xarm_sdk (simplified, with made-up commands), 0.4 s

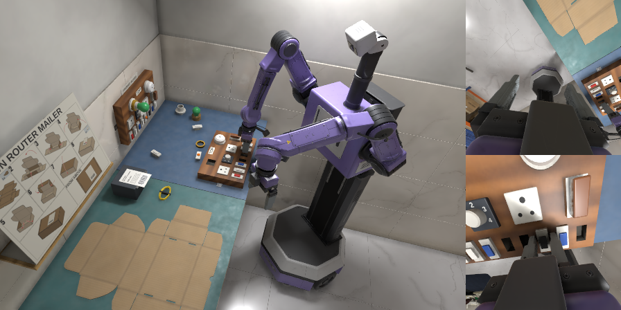R 336 -281 54, 0 0 -100, -67 -74 0, 29. L 554 141 273, 0 0 -100, 0 -100 0, 94. Base. Camera 1050 704 1162, -39 -60 -69, -87 48 7
right.set_servo_cartesian([336.3, -280.8, 54.3, -179.9, 0.0, -42.3])
right.set_gripper_position(260)
left.set_servo_cartesian([554.2, 140.7, 273.3, -180.0, 0.0, 0.0])
left.set_gripper_position(850)
base.move(0.0, 0.0, 0.0)

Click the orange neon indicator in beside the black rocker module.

right.set_servo_cartesian([378.9, -297.0, 93.7, -179.9, 0.0, -40.5])
right.set_gripper_position(622)
left.set_servo_cartesian([554.1, 140.7, 273.2, -180.0, 0.0, 0.0])
